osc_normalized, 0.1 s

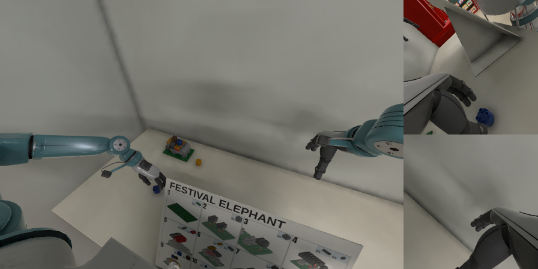R 526 -178 260, 0 0 -100, 100 0 0, 96, tips 15 -12 123, 21 106 124, 4 106 125. L 342 335 51, 0 0 -100, -18 98 0, 44, tips 15 -17 125, 24 -76 125, 6 -76 126. Base. Camera 148 34 586, 70 30 -65, 40 -92 0

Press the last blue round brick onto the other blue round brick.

[0.000, 0.000, 0.000, 0.000, 0.000, 0.000, -1.00, 0.000, 0.000, 0.000, 0.000, 0.000, 0.000, 0.000, 0.000, 0.000, 0.000, 0.001, -0.034, 0.000, 0.000, 0.000, 0.07, 0.000, 0.000, 0.000, 0.000, 0.000, 0.000, 0.000, 0.000, 0.000, 0.000, 0.000, 0.000]
